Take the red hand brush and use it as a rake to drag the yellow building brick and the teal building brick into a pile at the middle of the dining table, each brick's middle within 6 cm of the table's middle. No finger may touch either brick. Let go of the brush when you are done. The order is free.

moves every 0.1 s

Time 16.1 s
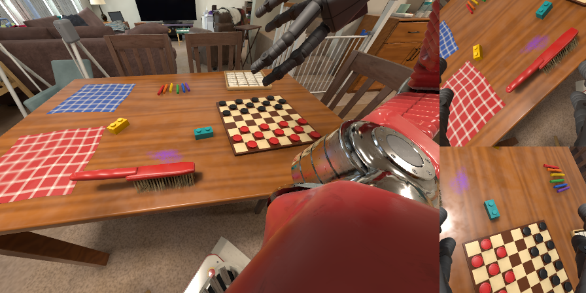C547 R523517333431563537513461591126t518426647i518574647m482574647r482426647e617541324 L432517270518563575579536451126t518574647i518426647m482426647r482574647e382537184

R500499499 L501499500
R497501498499499499500t500504500i500496500m500496500r500504500
R491503496497499497500t500507500i500493500m500493500r500507500
R482507493495498495500t500510500i500491500m500491500r500509500 L500499499
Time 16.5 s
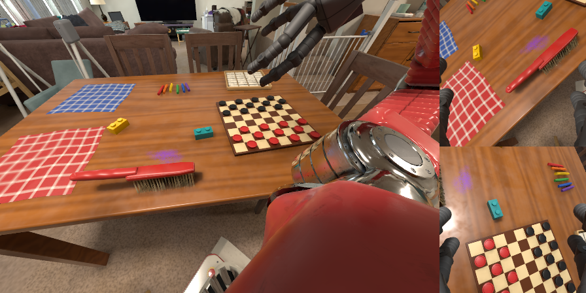C547 R521518332433566534511463592120t518432647i518568647m482568647r482432647e615540326 L432517270518563575579536451126t518574647i518426647m482426647r482574647e382537184

R474511490493497493500t500510500i500490500m500490500r500510500
R468514488491496491500t500508500i500490500m500490500r500510500
R463516486490495490500t500506500i500490500m500490500r500510500
R461517485490495491500t500505500i500489500m500489500r500511500
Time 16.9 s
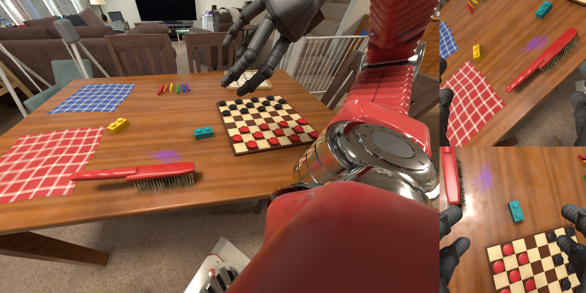C547 R507525326440578521501474597096t518443647i518555647m482555647r482445647e600532342 L432517269518563575579536451126t518574647i518426647m482426647r482574647e382537184

R462517485491496492500t500506500i500489500m500489500r500511500
R463517485492497492500t500507500i500489500m500489500r500511500e436497535
R462517485492497492500t500507500i500489500m500489500r500511500e439497528
R461518484492496492500t500508500i500496500m500496500r500504500
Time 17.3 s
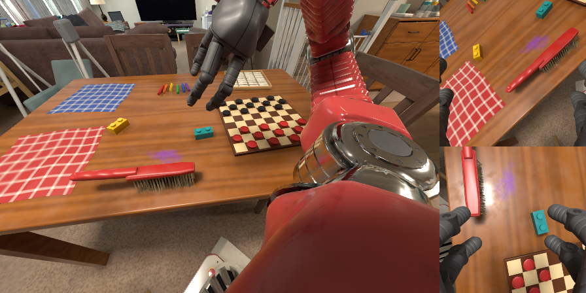C547 R491533320450586508494487599075t518451647i518542647m482542647r482458647e573530358 L432517270518563575579536451126t518574647i518426647m482426647r482574647e382537184

R461518484493497493500t500508500i500496500m500496500r500504500
R461518484494497494500t500509500i500496500m500496500r500504500
R462517485494498495500t500500499i500493499m500493499r500507499
R463517485495498496500t500514497i500473494m500473494r500527494
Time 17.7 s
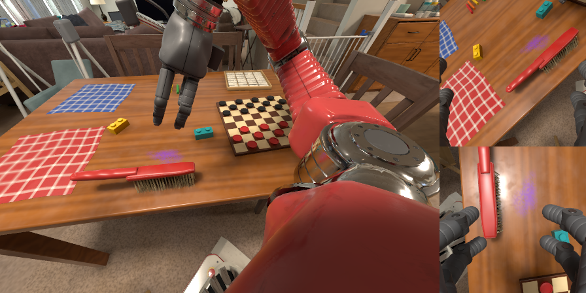C547 R475542313458591498489497599061t518459646i518535646m482535646r482465646e550532363 L432517270518563575579536451126t518574647i518426647m482426647r482574647e382537184

R463518485495498496500t500503500i500500499m500500499r500500499e456506501
R461518484496498496500i500507501m500507501r500493501e457506500
R462517484496498497500
R463517484497499498500t500499500
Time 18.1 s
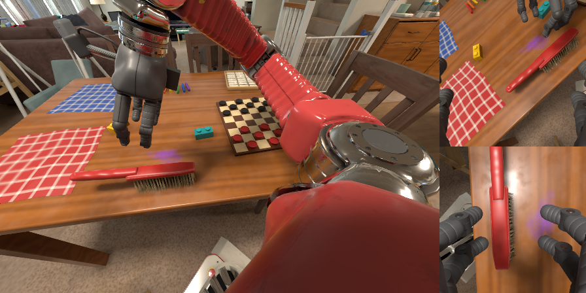C547 R460549306463593492486503599058t518462647i518536646m482536646r482464646e532534363 L432517269518563575579536451126t518574647i518426647m482426647r482574647e382537184

R463518484497499498500
R465516485
R468514486499500499500
R475511489499500500500
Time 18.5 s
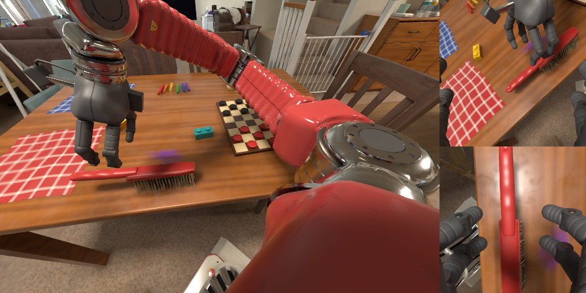C547 R445557300466594489486506599059t518463646i518537647m482537647r482463647e516538360 L432517269518563575579536451126t518574647i518426647m482426647r482574647e382537184

R482508492
R490504496 L501498500
hold
R500499499500500500500
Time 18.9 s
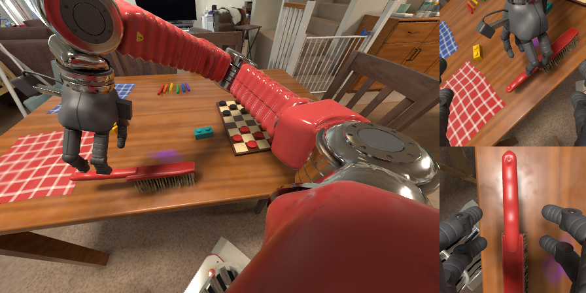C547 R441559298466593489486507599059t518463646i518537647m482537647r482463647e512540358 L432516270518563575579536451126t518574647i518426647m482426647r482574647e382537184

hold
hold
R499504499t500504500i500496500m500496500r500504500
R496513497500499500500t500505500i500495500m500495500r500505500
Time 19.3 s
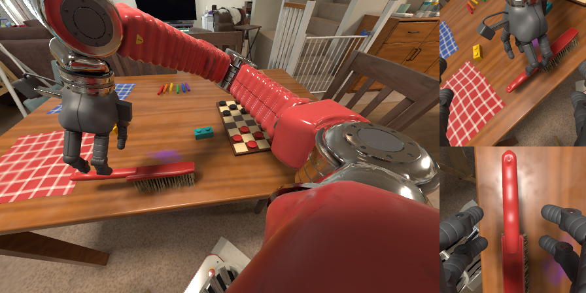C547 R441559298466593489486507599057t518463647i518537647m482537647r482463647e512540358 L432516270518563575579536451126t518574647i518426647m482426647r482574647e382537184

R493521496t500505500i500495500m500495500r500505500
R492525496t500505500i500495500m500495500r500505500
R492522497t500505500i500495500m500495500r500505500
R494517497t500505500i500495500m500495500r500505500
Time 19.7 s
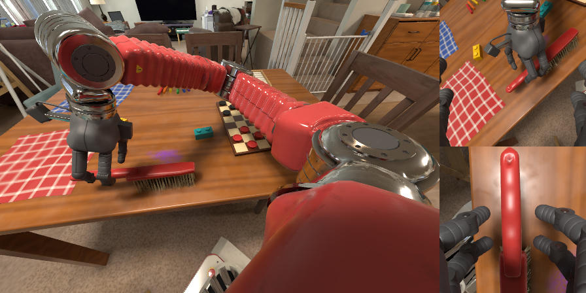C547 R437570297466593488485507599043t518471647i518530647m482530647r482470647e511546357 L432516270518563575579536451126t518574647i518426647m482426647r482574647e382537184

R496511498t500505500i500495500m500495500r500505500
R498506499t500505500i500495500m500495500r500505500
R499502499t500505500i500495500m500495500r500505500
Rt500505500i500495500m500495500r500505500
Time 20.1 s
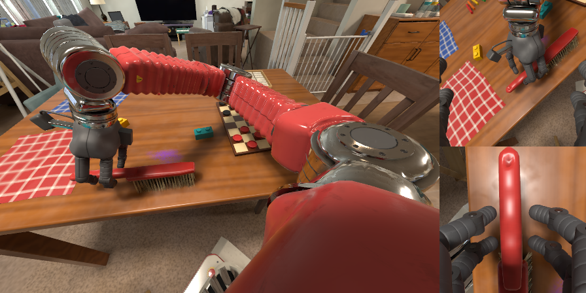C547 R436573296466593488485507599030t518478647i518524647m482524647r482476647e510548357 L432516270518563575579536451126t518574647i518426647m482426647r482574647e382537184

Rt500505500i500495500m500495500r500505500
Rt500505500i500495500m500495500r500505500
Rt500505500i500495500m500495500r500505500
Rt500505500i500495500m500495500r500505500
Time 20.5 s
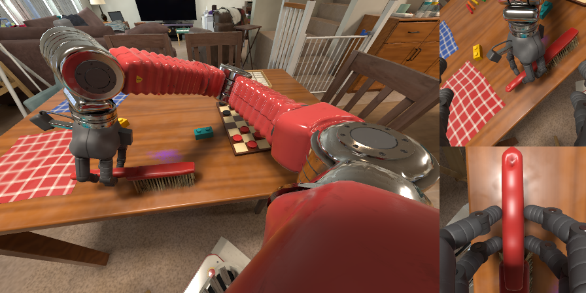C547 R436573296466593488485507599020t518483647i518519647m482519647r482482647e510548357 L432516270518563575579536451126t518574647i518426647m482426647r482574647e382537184

R501499500t500500499i500499500m500499500r500505500
Rt500502499i500497499m500497499r500502499
Rt500516493i500477490m500477490r500522490
Rt500529485i500460476m500460476r500538476
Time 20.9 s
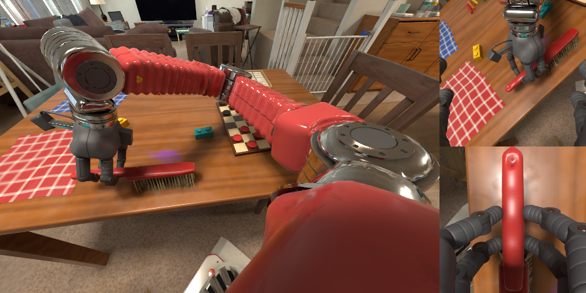C547 R436573296466593488485507599016t518484646i518517646m482517646r482484646e510548357 L432516270518563575579536451126t518574647i518426647m482426647r482574647e382537184

Rt500535478i500453466m500453466r500546466
Rt500534479i500454467m500454467r500545467
Rr500545468
Rr500544469
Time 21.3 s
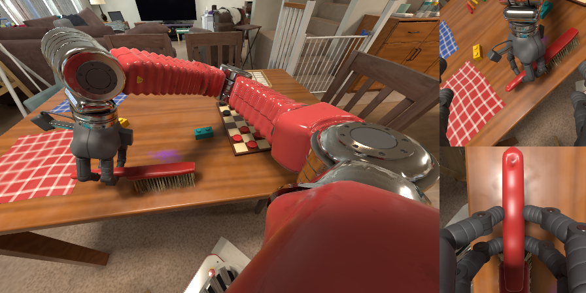C547 R436573296466593488485507599015t518486645i518517646m482516646r482485645e510548357 L432516270518563575579536451126t518574647i518426647m482426647r482574647e382537184

R501497499
R501496499
hold
R501497499
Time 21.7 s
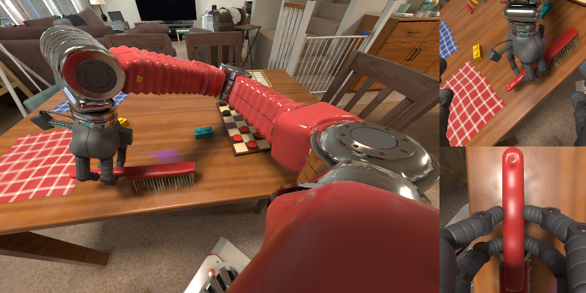C547 R436573296466593488485507599015t518486645i518517646m482516646r482485645e510548357 L432516270518563575579536451126t518574647i518426647m482426647r482574647e382537184

hold
hold
R501489499
R502478500
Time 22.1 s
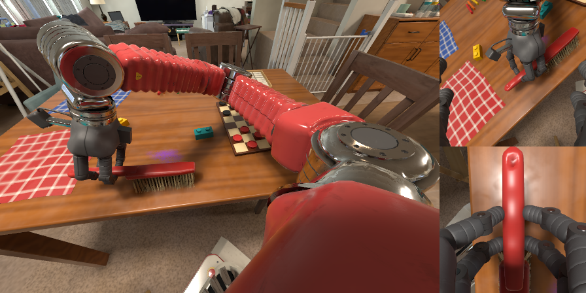C547 R436572296466593488485507599015t518486645i518517646m482516646r482485645e510547357 L432516270518563575579536451126t518574647i518426647m482426647r482574647e382537184

R508469504502498500500
R516465509503495500500
R528474517506491500500
R538486524508489500500e540490513
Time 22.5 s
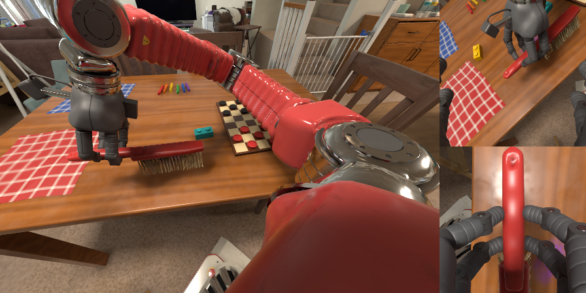C547 R444560302466593491476501597015t518486645i518517646m482516646r482485645e514541359 L432516270518563575579536451126t518574647i518426647m482426647r482574647e382537184

R543495527508487501500
R542498526508487501500
R532499519506490500500
R521499512504494500500
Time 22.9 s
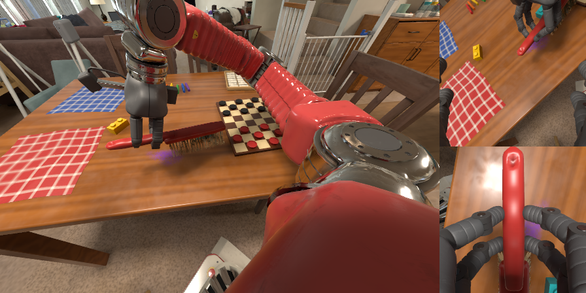C547 R459559311465593494461491592015t518486645i518517646m482516646r482485645e534540363 L432517270518563575579536451126t518574647i518426647m482426647r482574647e382537184

R511499506
R505498502501499499500t500532481i500453467
hold
R500498499
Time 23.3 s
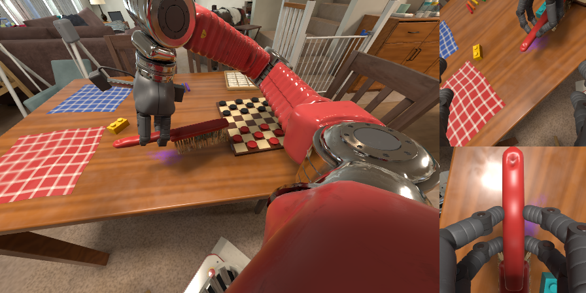C547 R461559313465593495460490591015t519486645i518517646m482516646r482485645e538540364 L432517270518563575579536451126t518574647i518426647m482426647r482574647e382537184

hold
hold
hold
hold
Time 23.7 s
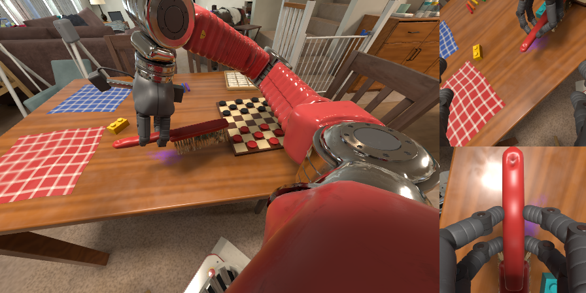C547 R461560312465593495460490591015t519486645i518517646m482516646r482485645e537541363 L432517270518563575579536451126t518574647i518426647m482426647r482574647e382537184

hold
R499509503502500500500
R497519507
R495525512503500500500
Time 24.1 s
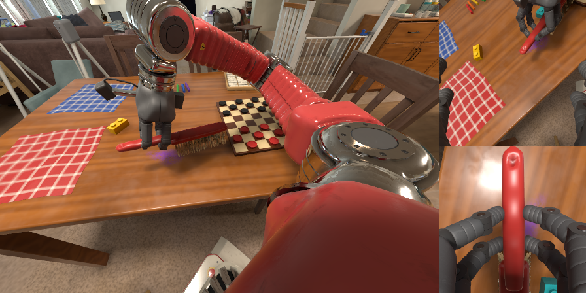C547 R460565314464593496460489591015t519486645i518517646m482516646r482485645e539543363 L432517270518563575579536451126t518574647i518426647m482426647r482574647e382537184

R493522517
R491514521502501500500
R490504525
R488499529
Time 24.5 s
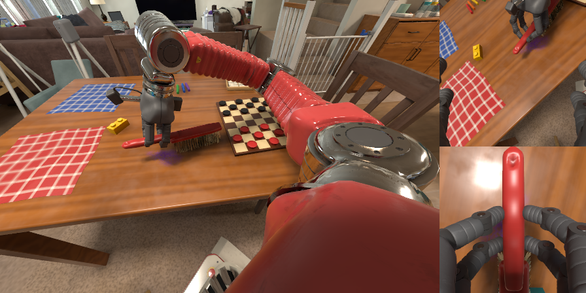C547 R456571322464593498461487591015t519486645i518517646m482516646r482485645e542547363 L432517270518563575579536451126t518574647i518426647m482426647r482574647e382537184

R486498534
R485498538
R484497539
R483497539
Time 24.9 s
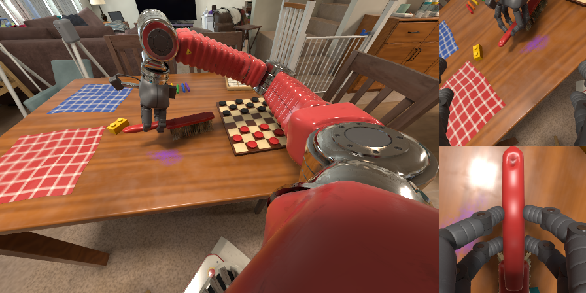C547 R448571340464593498461487591015t519486645i518517646m482516646r482485645e542547363 L432517270518563575579536451126t518574647i518426647m482426647r482574647e382537184

R483497540
R484497540e492497500
R484497540e490497500
R484497538e488497500
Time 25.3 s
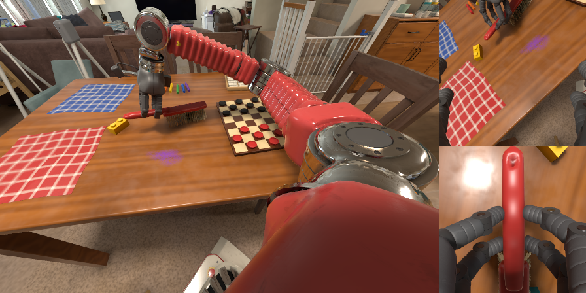C547 R441571357464593498460487591015t519486645i518517646m482516646r482485645e539547363 L432517270518563575579536451126t518574647i518426647m482426647r482574647e382537184

R485498535
R488497528
R493496519
R500490502
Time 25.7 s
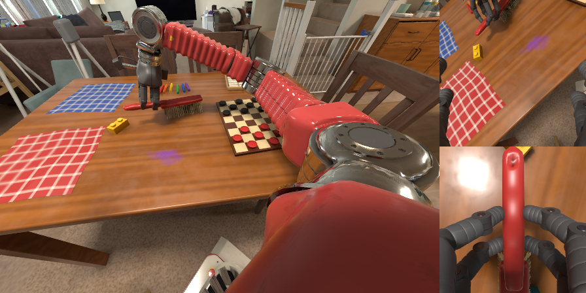C547 R437570367464593498461487591015t519486645i518517646m482516646r482485645e534546363 L432517270518563575579536451126t518574647i518426647m482426647r482574647e382537184

R503482490500501500500
R494472489499507500500i500453466m500454466
R481469495497515499500
R468477500495523498500
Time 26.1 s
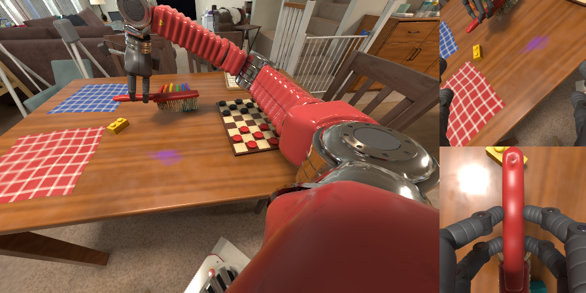C547 R433561364463593499470489595015t519486645i518516646m482516646r482485645e529542362 L432516270518563575579536451126t518574647i518426647m482426647r482574647e382537184

R462488503494527499500
R460494505494529500500
R460496506494530501500
R460497505494530502500
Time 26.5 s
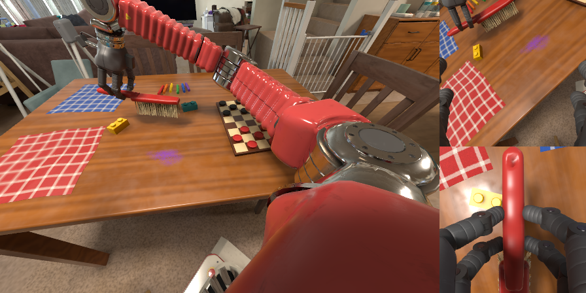C547 R415559366465593505515500599015t519486645i518516646m482516646r482485645e512539358 L432517270518563575579536451126t518574647i518426647m482426647r482574647e382537184

R461496505495529503500
R461495505495530503500
R462495505495530504500
R462496504495530505500
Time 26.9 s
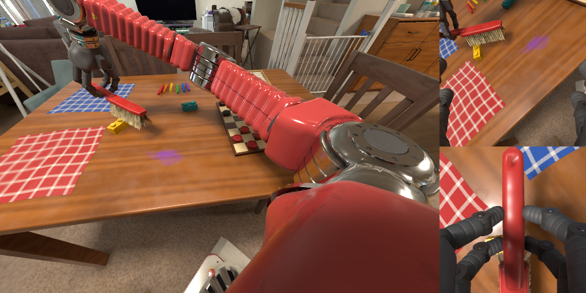C547 R399558369464592513554509584015t519486645i518516646m482516646r482485645e497535351 L432517270518563575579536451126t518574647i518426647m482426647r482574647e382537184

R464496504496529505500
R463495503497530505500
R465495501497529506500
R472495500498523505500
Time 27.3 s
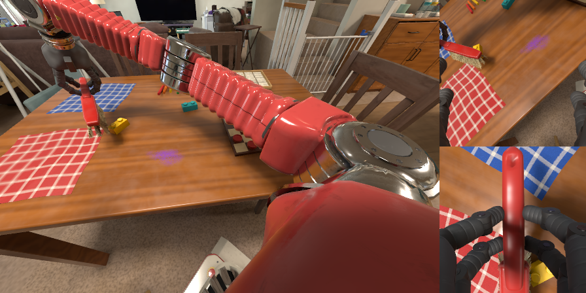C547 R386557370465591522579517559015t519486645i518516646m482516646r482485645e482530339 L432517270518563575579536451126t518574647i518426647m482426647r482574647e382537184

R481496501499516504500
R491497500500508502500
hold
hold
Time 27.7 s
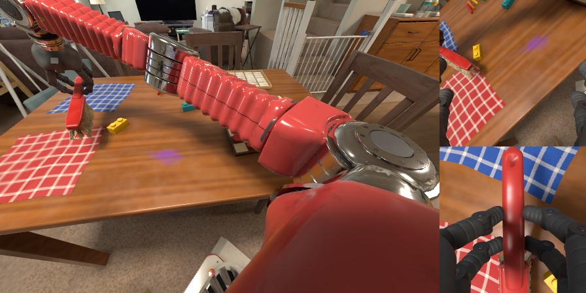C547 R380557370465590527586520546015t519486645i518516646m482516646r482485645e477528333 L432517270518563575579536451126t518574647i518426647m482426647r482574647e382537184

R501497500499500500500
hold
R501497499
Rt500531482
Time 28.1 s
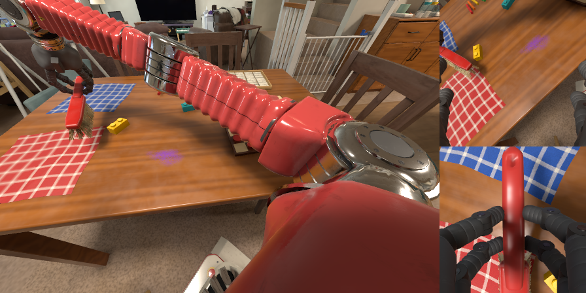C547 R380557370465590526586520546015t519486645i518516646m482516646r482485645e476527333 L432517270518563575579536451126t518574647i518426647m482426647r482574647e382537184

R502498499499500500500
R502504500
R504514501
R509521503
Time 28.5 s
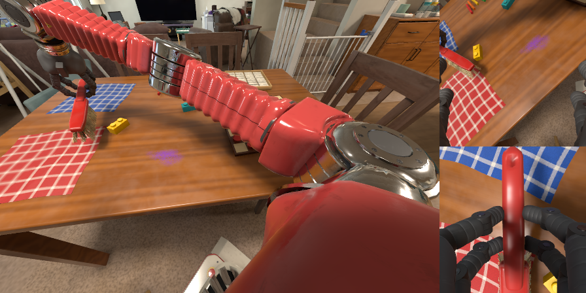C547 R381561371465590526586521546015t519486645i518516646m482516646r482485645e477530334 L432517270518563575579536451126t518574647i518426647m482426647r482574647e382537184

R515521506
R520515509499500499500
R524507511
R529501514499500498500
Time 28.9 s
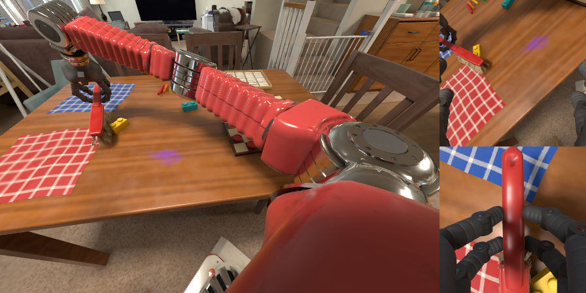C547 R389567375465590526587520546015t519486645i518516646m482516646r482485645e485536343 L432517270518563575579536451126t518574647i518426647m482426647r482574647e382537184

R535499517499500498500
R538500519499500497500
R539500519
R540500520499500497500
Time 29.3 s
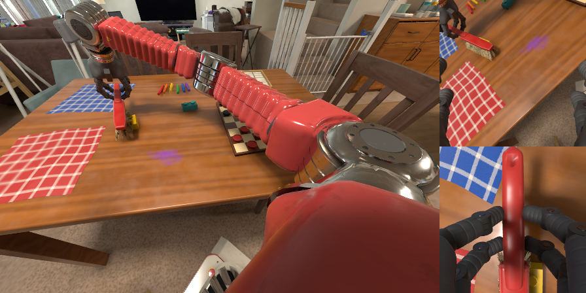C547 R404568383468591526587517546015t519486645i518516646m482516646r482485645e498539352 L432517270518563575579536451126t518574647i518426647m482426647r482574647e382537184

R541500520499500497500
R540500520499500497500
R539500520499500497500
R539500520
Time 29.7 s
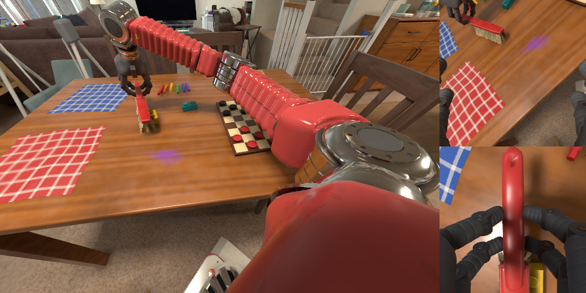C547 R420569392471592526588514546015t519486645i518516646m482516646r482485645e511541358 L432517270518563575579536451126t518574647i518426647m482426647r482574647e382537184

R539500519499500498500
R539500519499500497500
R538500519499500497500
R534500517i500453465m500453465r500544470
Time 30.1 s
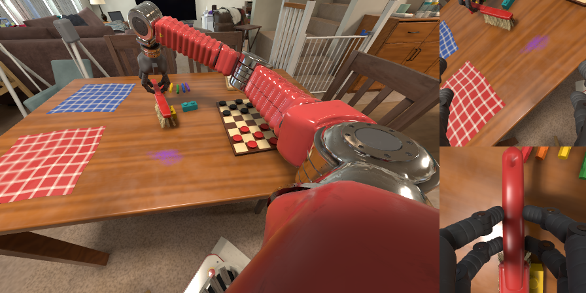C547 R436570400474593526588512546015t519486645i518516646m482516646r482485645e524542362 L432517270518563575579536451126t518574647i518426647m482426647r482574647e382537184

R526499512500500498500
R510498504
R493497496500500497500
R481497490500500497500
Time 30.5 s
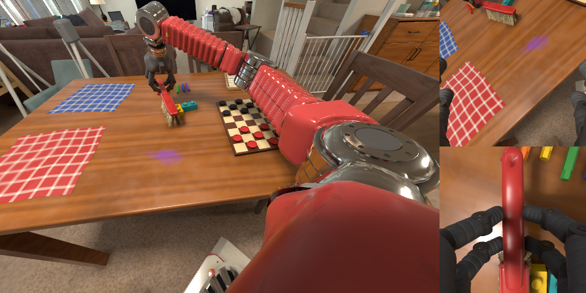C547 R439571402476593526588510546015t519486645i518516646m482516646r482485645e527542362 L432517270518563575579536451126t518574647i518426647m482426647r482574647e382537184

R473496485500500496500
R471497484501500496500
R471498484501500497500
R479501488
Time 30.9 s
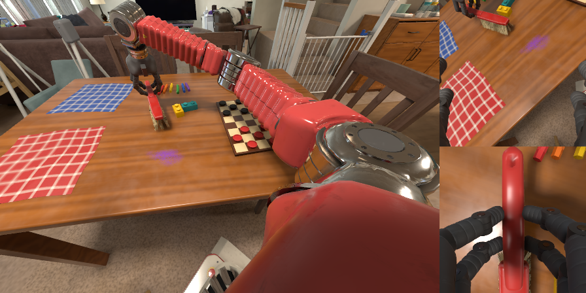C547 R428571396480594528589505546015t519486645i518516646m482516646r482485645e515540359 L432517270518563575579536451126t518574647i518426647m482426647r482574647e382537184

R489504494500500499500
R498505498
hold
hold
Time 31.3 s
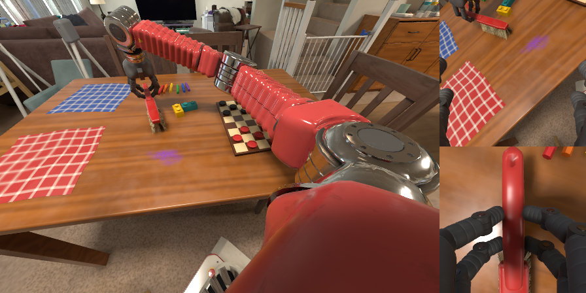C547 R425573395481594528589504546015t519486645i518516646m482516646r482485646e512541358 L432517270518563575579536451126t518574647i518426647m482426647r482574647e382537184

hold
hold
hold
hold
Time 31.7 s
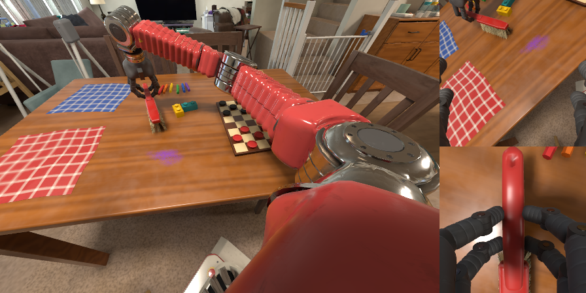C547 R425573395481594528589504546015t519486645i518516646m482516646r482485646e512541358 L432517270518563575579536451126t518574647i518426647m482426647r482574647e382537184

hold
R501497500
hold
hold
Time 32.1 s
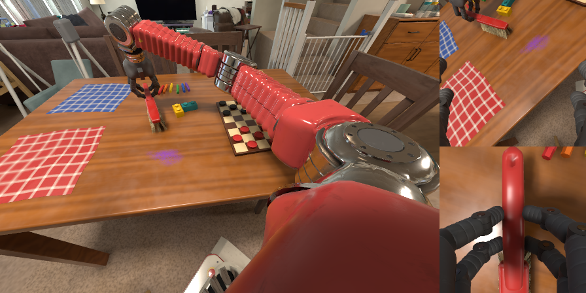C547 R425573395481594528589504546015t519486645i518516646m482516646r482485646e512541358 L432517270518563575579536451126t518574647i518426647m482426647r482574647e382537184

hold
R501498499t500517493i500473487m500473486r500525488
R501499499t500499500i500499500m500499500r500501500
Ri500500501m500501500r500499500
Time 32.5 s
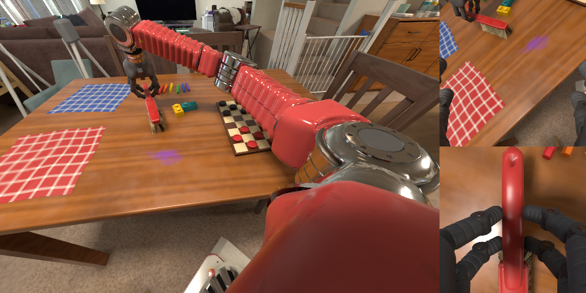C547 R425573395481594528589504546017t519484646i518517646m482517646r482484646e512541358 L432517270518563575579536451126t518574647i518426647m482426647r482574647e382537184

Ri500501500
Rt500500499r500501499
Ri500500499m500500499r500500499
Rt500496499i500504499m500504499r500496499
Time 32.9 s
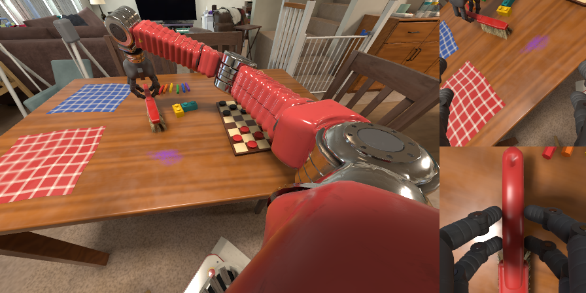C547 R425573395481594528589504546021t519482645i518519646m482519646r482482646e512541358 L432517270518563575579536451126t518574647i518426647m482426647r482574647e382537184

Rt500490501i500509500m500510500r500490500
Rt500487501i500511500m500512500r500488500
Rt500488501i500512501m500512501r500488501
Rt500489500i500511500m500511500r500489500
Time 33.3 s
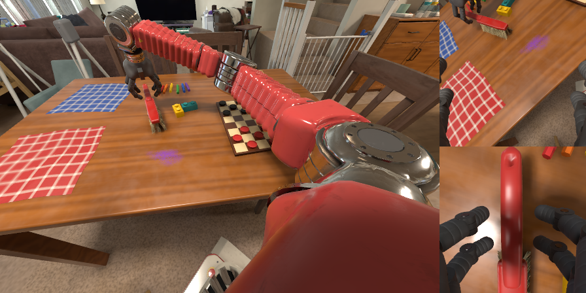C547 R425573395481594528589504546048t519468646i518532647m482532647r482469646e512541358 L432517270518563575579536451126t518574647i518426647m482426647r482574647e382537184

R501494498t500489500i500511500m500511500r500489500
R503487496t500489500i500511500m500511500r500488500
R506474492t500489500i500512500m500512500r500488500
R509462488500500501500t500489500i500512500m500512500r500488500
